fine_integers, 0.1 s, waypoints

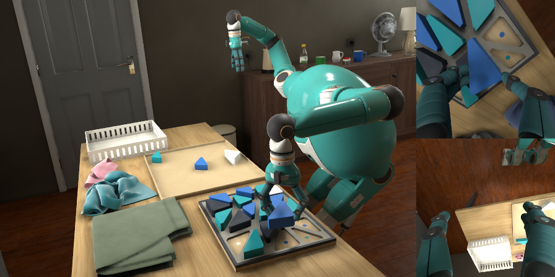R 299 -400 1093, 0 0 -100, 0 100 0, 126, tips 0 -75 146, 12 74 147, -12 74 147. L 426 584 846, 0 0 -100, -75 66 0, 53, tips 0 36 145, 12 -35 147, -12 -35 146. Base. Camera 717 1387 1361, -13 -94 -33, -98 16 -9
29872,-40012,109328,18,31403,6,12610,0,-7491,14558,1152,7366,14673,-1151,7366,14673,42648,58364,84644,12940,-28592,52,5336,0,3563,14542,1152,-3478,14675,-1152,-3489,14646,0,0,0

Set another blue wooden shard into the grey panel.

29790,-39946,109312,17,31408,3,12610,0,-7487,14560,1151,7360,14675,-1152,7360,14675,42912,61551,83800,15295,-27481,-38,3894,0,2657,14335,1152,-2699,14576,-1152,-2801,14553,16,-38,0
